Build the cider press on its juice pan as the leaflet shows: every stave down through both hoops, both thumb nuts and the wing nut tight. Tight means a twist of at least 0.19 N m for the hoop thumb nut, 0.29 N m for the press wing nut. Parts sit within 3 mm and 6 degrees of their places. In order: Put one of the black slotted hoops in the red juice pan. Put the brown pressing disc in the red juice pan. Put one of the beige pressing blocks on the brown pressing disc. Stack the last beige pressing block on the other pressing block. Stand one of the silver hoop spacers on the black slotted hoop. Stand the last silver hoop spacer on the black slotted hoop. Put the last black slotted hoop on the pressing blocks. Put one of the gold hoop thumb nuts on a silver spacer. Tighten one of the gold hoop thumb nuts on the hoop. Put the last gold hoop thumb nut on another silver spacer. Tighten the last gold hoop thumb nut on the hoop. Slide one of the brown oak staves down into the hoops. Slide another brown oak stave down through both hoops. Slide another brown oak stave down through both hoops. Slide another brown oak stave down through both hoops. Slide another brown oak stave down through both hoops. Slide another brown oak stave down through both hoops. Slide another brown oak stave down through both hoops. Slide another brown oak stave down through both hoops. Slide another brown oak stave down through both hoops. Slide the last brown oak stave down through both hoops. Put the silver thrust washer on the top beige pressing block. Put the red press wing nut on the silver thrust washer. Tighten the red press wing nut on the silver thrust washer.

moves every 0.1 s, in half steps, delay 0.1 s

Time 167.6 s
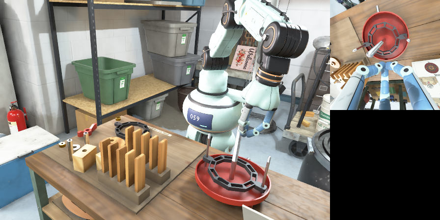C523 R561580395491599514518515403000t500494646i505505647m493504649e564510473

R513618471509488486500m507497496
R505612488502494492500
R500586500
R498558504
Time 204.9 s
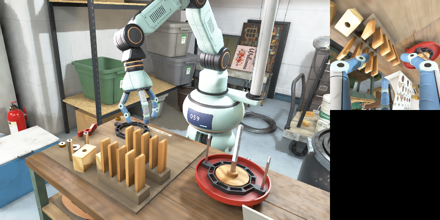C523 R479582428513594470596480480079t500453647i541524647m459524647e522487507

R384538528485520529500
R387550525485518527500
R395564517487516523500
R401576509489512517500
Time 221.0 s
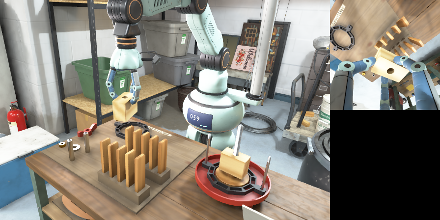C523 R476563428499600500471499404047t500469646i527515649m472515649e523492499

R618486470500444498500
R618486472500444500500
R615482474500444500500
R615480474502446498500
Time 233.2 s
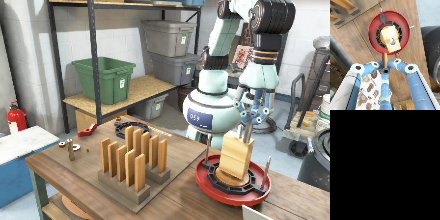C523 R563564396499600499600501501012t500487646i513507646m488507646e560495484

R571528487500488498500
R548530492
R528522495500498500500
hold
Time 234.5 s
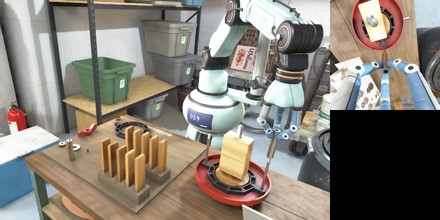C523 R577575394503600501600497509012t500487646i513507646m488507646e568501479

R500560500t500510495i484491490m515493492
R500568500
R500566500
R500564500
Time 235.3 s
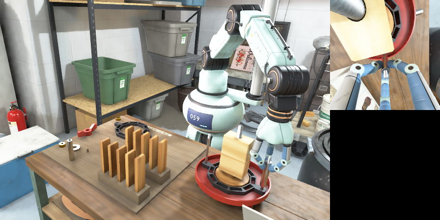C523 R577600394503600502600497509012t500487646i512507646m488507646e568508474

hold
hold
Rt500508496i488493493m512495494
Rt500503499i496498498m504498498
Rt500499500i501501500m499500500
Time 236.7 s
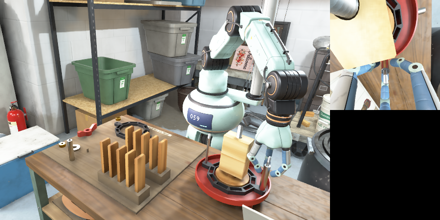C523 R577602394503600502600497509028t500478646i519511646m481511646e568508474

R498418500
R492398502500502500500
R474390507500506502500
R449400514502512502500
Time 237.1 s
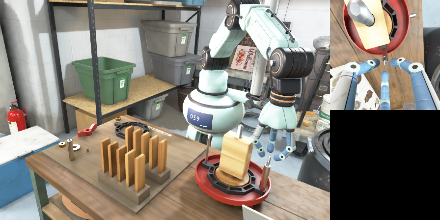C523 R576582395502600501600497508028t500478646i519511646m481511646e566500479

R419430518500518502500
R395462525500522502500
R382492528500524502500
R380510528500526502500
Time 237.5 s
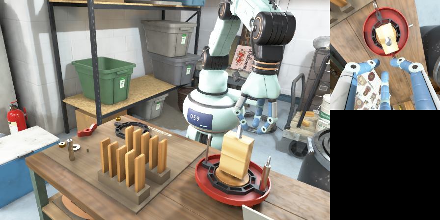C523 R557569399501600500600499494028t500478646i519511646m481511646e557493485

R380520528500526502500
R378524528500526504500
R378522528498526504500
R378524528498526504500
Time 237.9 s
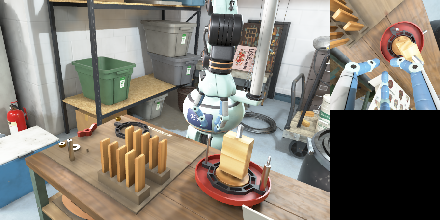C523 R533573404500600500597500477028t500478646i519511646m481511646e549492487

R381524526498526504500
R381526524498526504500
R379526524498526504500
R379526524498526504500
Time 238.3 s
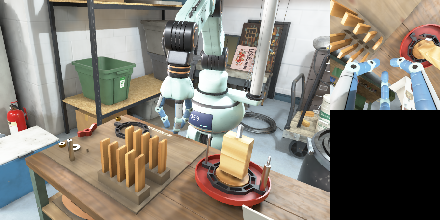C523 R507578409498600498591501458028t500478646i519511646m481511646e537495489

R387526523498524504500
R401524519498520502500
R427526514498514502500
R458524508498506502500
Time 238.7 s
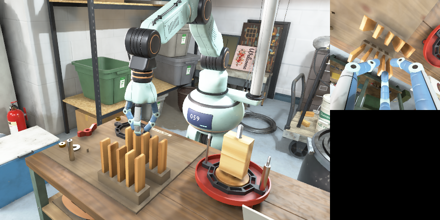C523 R481584414496600497582501442028t500478646i519511646m481511646e525501489

R482514503
hold
R500500500
hold
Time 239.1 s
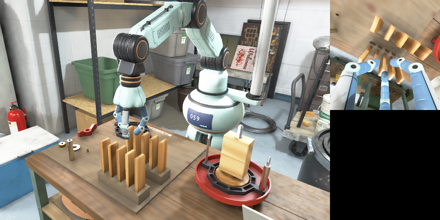C523 R476587415496600496580501440028t500478646i519511646m481511646e522504489

hold
B500496500
B500489500
B500482500
B500476500
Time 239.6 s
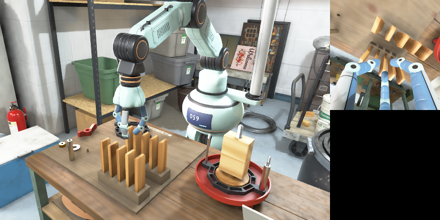C523 R475587415495600497580502440028t500478646i519511646m481511646e521504490

B500472500
B499469500
B499468500
B500469500
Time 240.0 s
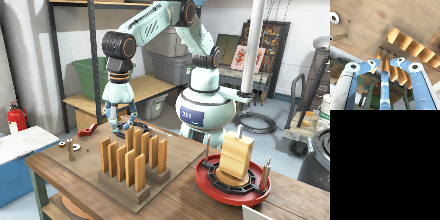C523 R465587423496600496580501440028t500478646i519511646m481511646e511504497

B500472500
B500477500
B500483500
B500490500
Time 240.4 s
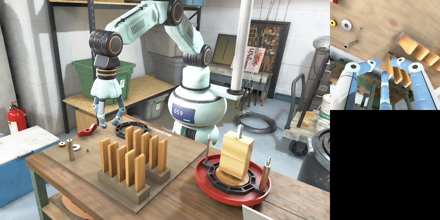C523 R454587431496600496580501440028t500478646i519511646m481511646e500504506

hold
hold
R484502501500504500500 B500500500
R462504508500506500500
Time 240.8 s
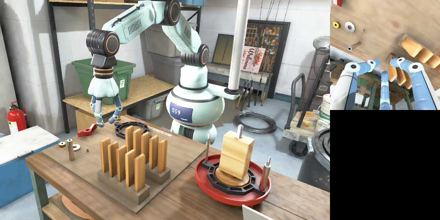C523 R453587432496600496580501440028t500478646i519511646m481511646e499504506

R435512515498510500500
R421520518498514502500
R413532518498518502500
R409544518498518502500
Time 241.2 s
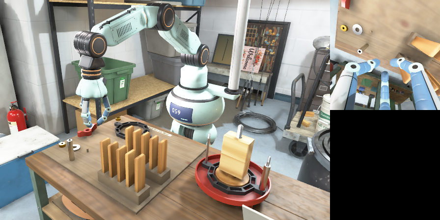C523 R440589435495600496575501434028t500478646i519511646m481511646e493510507

R419552516498518502500
R435550513498516502500
R454540508498510502500
R472528505498506502500
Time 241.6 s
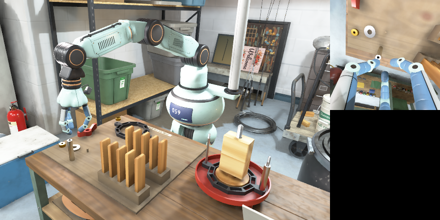C523 R421601438494600495565500424028t500478646i519511646m481511646e481528506

R488514501
R496504500
hold
hold
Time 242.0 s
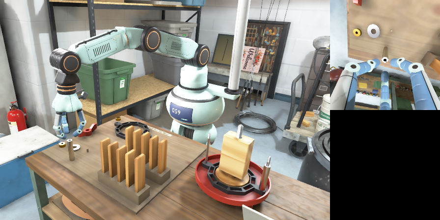C523 R418603438493600495564500423028t500478646i519511646m481511646e480530506

R500520502t500497500i503502500m498502500
R500542502500502500500
R500548502m498501500
R500538500
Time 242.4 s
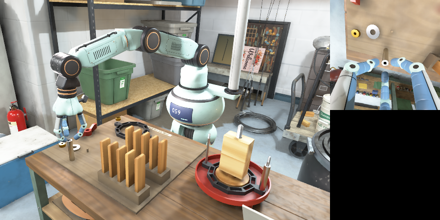C523 R419608439493600495563500423032t500476646i521512646m480512646e480531506

R500524500
hold
hold
hold
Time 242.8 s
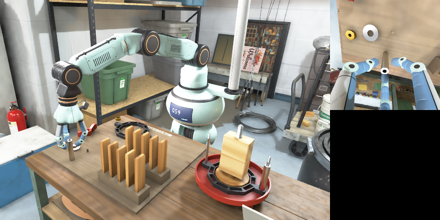C523 R418614439493600495563500423034t500475646i522513646m479512646e479533505

Rt500511500i490494500m510494500
hold
Rt500508500i493496500m507496500
Rt500503498i495497497m506497497
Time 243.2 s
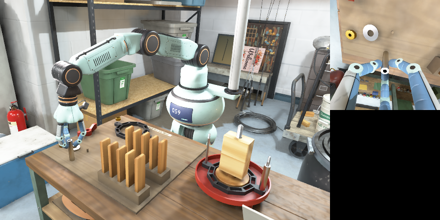C523 R418614439493600495563500423016t500485646i514508647m486508647e479533505

Rt500507496i490494494m511494494
Rt500512494i484491490m516491490
Ri485492492
Ri486492492m514492492
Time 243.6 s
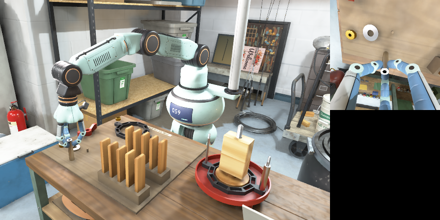C523 R418614439493600495563500423012t500486645i512507645m488507646e479533505

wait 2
R500478500m513491492
R502452500
R506424500
R518410499500498500500
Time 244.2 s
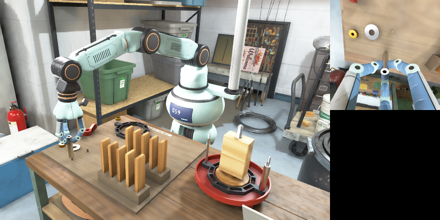C523 R418608439493600495563500423012t500486645i512507645m488507646e480531506

R546410498500494500500
R574422498500490500500
R594436495500490500500
R606448495500488498500
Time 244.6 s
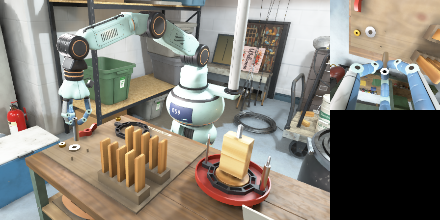C523 R428590438493600494567500425012t500486645i512507645m488507646e487513508

R610452495502488498500
R610454495502488498500
R613456491500486498500
R613458489500486498500i487491493
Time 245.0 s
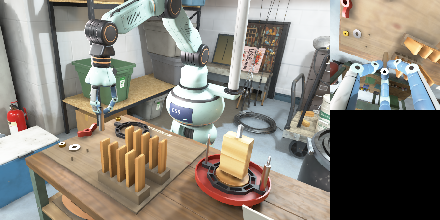C523 R455578438494600493574500432012t500486645i512507645m488507646e505492514

R613462487502488498500
R615466486502488498500
R615470484500486500500
R615474484500486500500
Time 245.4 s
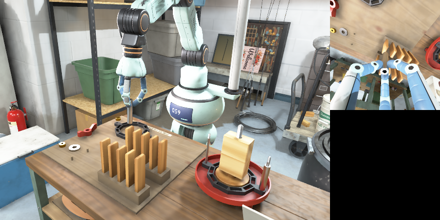C523 R480570435494600493580500440012t500486646i512507646m488507646e517484517

R615476482500486498500
R613480479500486498500
R615484476500488498500
R615486476500488498500
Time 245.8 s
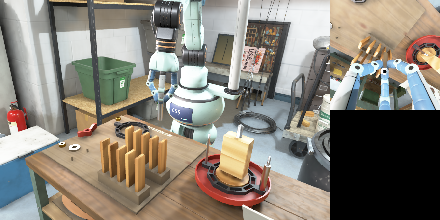C523 R506565432495600492586500449012t500486646i512507646m488507646e528481518

R611492477500486498500
R609498477500488500500
R591512480500492500500
R573526486500494498500
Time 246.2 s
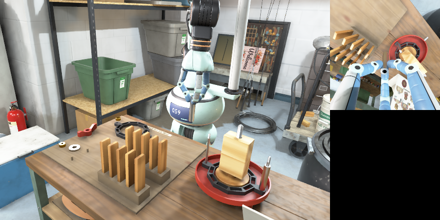C523 R528564427495600492590501456012t500486646i512507646m488507646e534481517

R551530490
R532524494
R516514497
R504506500t500512494m512491492
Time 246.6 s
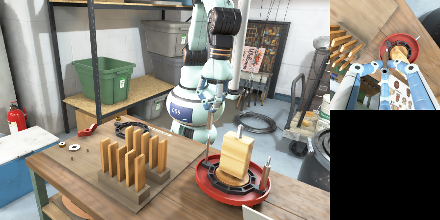C523 R540569425496600492591500458012t500486646i512507646m488507646e539483514

hold
hold
R498512498504500498500
R496526496510500498500
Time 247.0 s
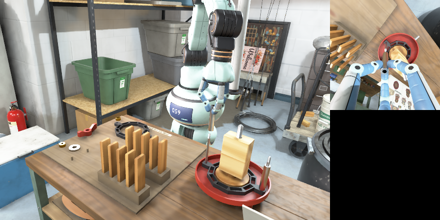C523 R541570425497600492591500458012t500486646i512507646m488506645e539484512

R496532496508500498500
R498536500
R500548502
R500560500
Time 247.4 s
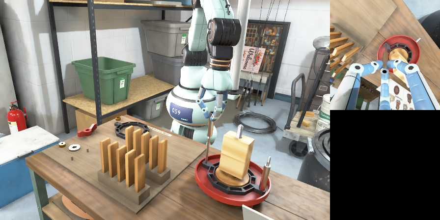C523 R540578425498600497591501458012t500486646i512507646m488506645e539488508

R500566500
R500570500
R500566500
R500562500
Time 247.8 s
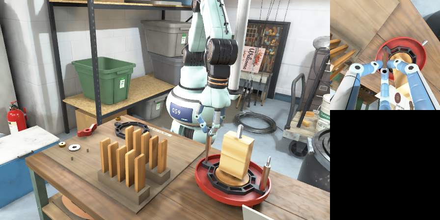C523 R540591425498600497591501458012t500486646i513507646m488506645e539491505

R500546500
R500532500
R500516500
Ri487491492m511491493
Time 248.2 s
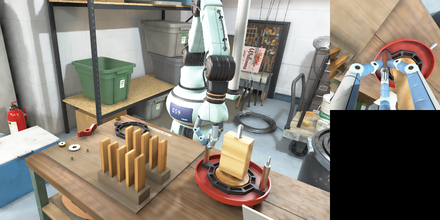C523 R540602425498600497591501458012t500486646i513507646m488506645e539495501

hold
hold
Rt500506497i493495496m506495497
Rt500501500i499500500m501500500
Rt500498500i502501500m498501500
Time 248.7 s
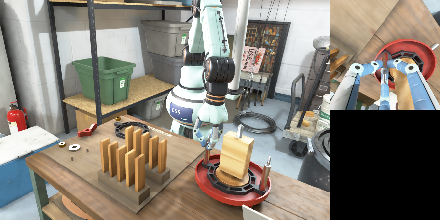C523 R540602425498600497591501458013t500485646i513507646m488507646e539495501

Rt500496500i503502500m497502500
Rt500496499i504502499m496502499
Rt500497500
Rt500498500i503502500m497502500
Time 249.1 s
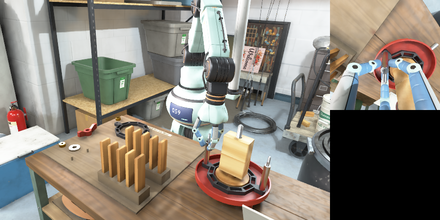C523 R540602425498600497591501458021t500481646i516509646m485508645e539495501

Rt500498501m498502501
Ri501501501m498502501
Ri501501501
Rt500499500
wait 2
R500478500t500488500i510506500m489506500
R500452500t500476500i521512500m479512500
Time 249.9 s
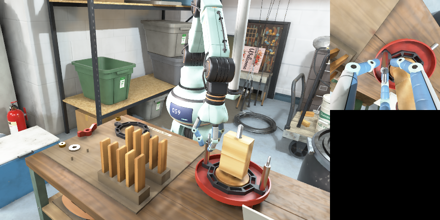C523 R540602425498600497591501458027t500478646i519511647m482511646e539495501

R498422502t500467500i529517500m471517500
R494404508500502500500t500464500i533519500m467519500
R481400523500506500500t500463500i534519500m466519500
R466414540502510500500t500476500i524514499m476514499
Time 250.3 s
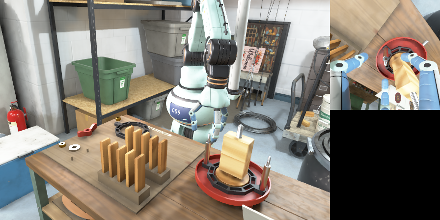C523 R540586426498600496591501458094t500444647i547527648m453527647e538489507

R449442564502516498500t500489500
R436472581502520498500t500495499
R430504591502522498500
R425526592502522500500t500499499
